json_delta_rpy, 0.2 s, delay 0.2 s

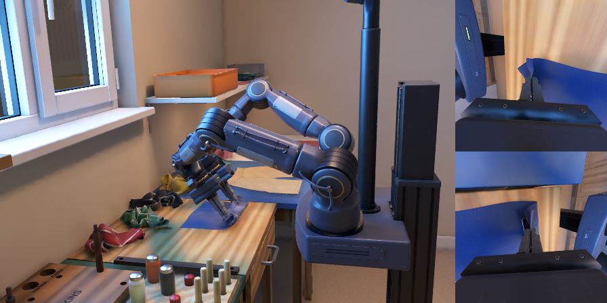R 433 -184 800, -57 0 -82, -82 0 57, 2. L 429 -23 808, -57 0 -82, 82 0 -57, 2. Base. Camera 44 1354 1353, 25 -94 -23, -97 -25 -4

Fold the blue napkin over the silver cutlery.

{"right": {"position": {"x": 4.1, "y": -0.5, "z": -0.9}, "rotation": {"roll": 0.0, "pitch": 1.4, "yaw": 0.0}, "grip": 0.00}, "left": {"position": {"x": 4.9, "y": 0.2, "z": -0.8}, "rotation": {"roll": 0.0, "pitch": 1.5, "yaw": 0.0}, "grip": 0.05}}
